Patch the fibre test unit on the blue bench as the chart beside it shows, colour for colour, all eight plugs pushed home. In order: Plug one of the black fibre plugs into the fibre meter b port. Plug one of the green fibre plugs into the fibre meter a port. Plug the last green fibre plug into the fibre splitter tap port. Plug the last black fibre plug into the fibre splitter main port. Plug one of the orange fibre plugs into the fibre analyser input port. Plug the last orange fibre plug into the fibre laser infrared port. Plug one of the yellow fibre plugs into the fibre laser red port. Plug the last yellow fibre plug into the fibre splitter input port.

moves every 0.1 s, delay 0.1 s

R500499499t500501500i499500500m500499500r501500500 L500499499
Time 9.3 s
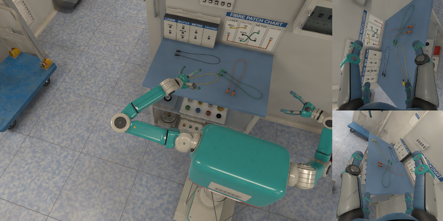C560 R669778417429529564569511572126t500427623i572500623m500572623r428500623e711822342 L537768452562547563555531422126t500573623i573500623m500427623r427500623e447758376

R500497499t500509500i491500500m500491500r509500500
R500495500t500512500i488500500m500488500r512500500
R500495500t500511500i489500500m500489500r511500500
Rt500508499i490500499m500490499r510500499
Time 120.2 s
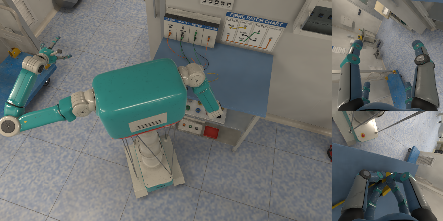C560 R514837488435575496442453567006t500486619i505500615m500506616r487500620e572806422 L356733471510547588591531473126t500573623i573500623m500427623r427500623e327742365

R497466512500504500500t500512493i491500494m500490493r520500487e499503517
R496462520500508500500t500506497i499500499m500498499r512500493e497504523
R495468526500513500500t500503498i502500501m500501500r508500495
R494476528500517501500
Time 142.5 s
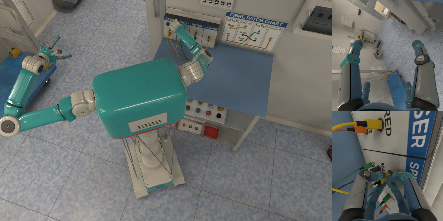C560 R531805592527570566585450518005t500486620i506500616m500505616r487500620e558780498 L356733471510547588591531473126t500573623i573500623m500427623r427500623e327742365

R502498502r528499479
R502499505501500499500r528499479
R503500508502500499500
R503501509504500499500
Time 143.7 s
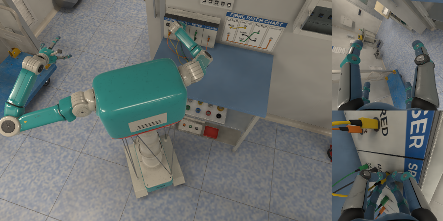C560 R532805593529565570583447515004t500487619i506500616m500504615r487500620e558781497 L356733472510547588591531473126t500573623i573500623m500427623r427500623e327742365

Rt500515490i485500489m500487490r525500482
Rt500518489i483500487m500484487r527500479
hold
hold
R501499501
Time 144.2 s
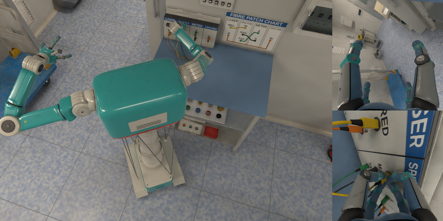C560 R532805593529565571584447514004t500486620i506500616m500504615r487500620e558781497 L356733472510547588591531473126t500573623i573500623m500427623r427500623e327742365

R502500505
R502500508
R503501509t500516490i485500489m500486490r525500482e500495504
R502500507t500510494i492500495m500494496r517500489
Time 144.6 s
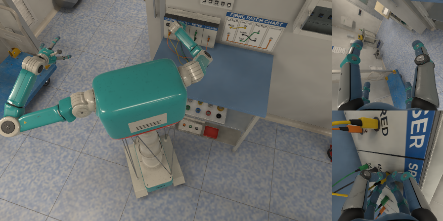C560 R532805593529565570584447515004t500487619i506500616m500504615r486500620e558781497 L356733471510546588591531473126t500573623i573500623m500427623r427500623e327742365

R502499504t500506497i496500498m500497498r512500494
R501499503t500502499i498500499m500499499r504500498
R501499502t500499500i500500499m500500499r500500501
R501499501t500498500i501500499m500501499r499500500
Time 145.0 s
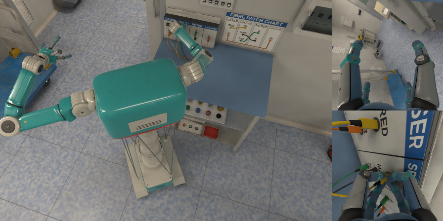C560 R532805593529565570583447515008t500485620i508500617m500506616r484500621e559780498 L356733471510547588591531473126t500573623i573500623m500427623r427500623e327742365

Rt500499500
hold
Rm500499500
hold
Ri500500501
R501498500t500496500i506500502m500504501r496500500
R499491492t500492502i514500506m500511504r493500502
R496483482t500490502i518500506m500513505r491500502
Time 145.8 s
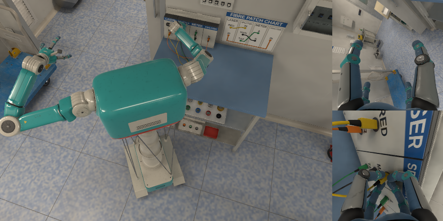C560 R532805593529565571583447515014t500482620i509500616m500509616r482500620e559781497 L356733472510547588591531473126t500573623i573500623m500427623r427500623e327742365

R493477470t500489502i519500505m500517505r489500502
R490473460499500500500t500494502i511500503m500513504r493500502
R489471456497500500500t500491501i512500501m500515502r489500501
R489471456495500501500t500496501i506500501m500509502r494500501e505498499
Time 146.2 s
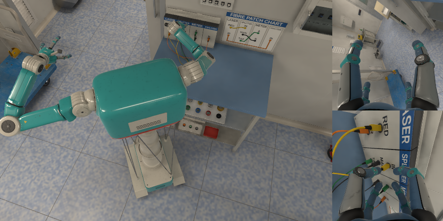C560 R528795579528565570584447515041t500471623i528500623m500525622r472500623e563782494 L356733472510547588591531473126t500573623i573500623m500427623r427500623e327742365

R490472456494500501500t500490500i510500500m500512501r489500500e502496502
R490472458495500501500t500497500i504500500m500505500r496500500e497497504
R490475463495500501500t500491500i509500500m500510500r491500500e500489508
R490479470496500501500t500497500i504500500m500504500r497500500e517463516
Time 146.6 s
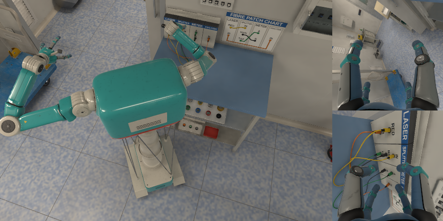C560 R522783561527571565585450519059t500463623i536500623m500536623r463500623e564779496 L356733472510547588591531473126t500573623i573500623m500427623r427500623e327742365

R494485478497500501500t500494500i507500500m500507500r493500500e523453517
R498491485r496500500e517463511
R499495492498501500500t500497500e507481506
hold
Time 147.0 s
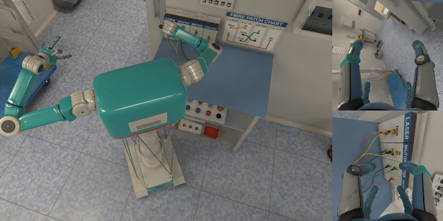C560 R520778553526573563585452521072t500457623i542500623m500542623r457500623e571764501 L356733472510547588591531473126t500573623i573500623m500427623r427500623e327742365

hold
hold
hold
hold
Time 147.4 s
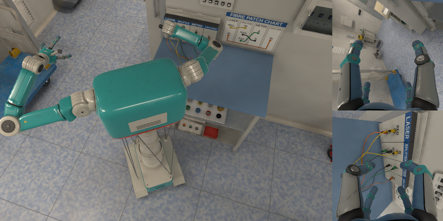C560 R520778553527574562585452521073t500457623i543500623m500543623r457500623e571764501 L356733472510547588591531473126t500573623i573500623m500427623r427500623e327742365

hold
hold
hold
hold
